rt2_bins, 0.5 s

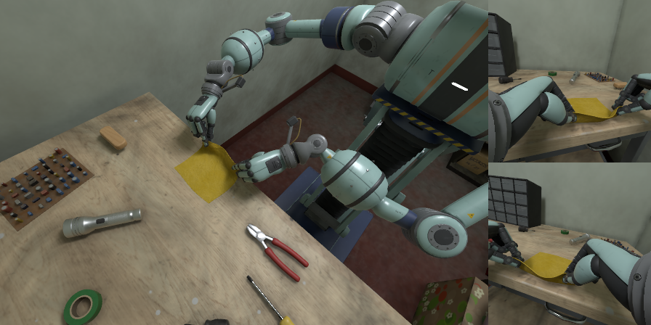R 496 -417 42, 26 47 -85, 96 -1 29, 0, tips 16 40 126, 18 53 126, 6 44 63, -10 42 56. L 497 -291 43, 25 -66 -71, -96 -7 -27, 0, tips 15 -38 125, 17 -48 125, 6 -44 64, -10 -41 57. Camera 761 -71 583, -45 -33 -83, -69 71 9

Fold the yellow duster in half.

0 158 129 135 128 183 129 255 128 128 128 128 128 128 128 128 128 128 129 127 157 128 135 124 180 128 255 128 128 128 128 128 128 128 127 127 128 126 127
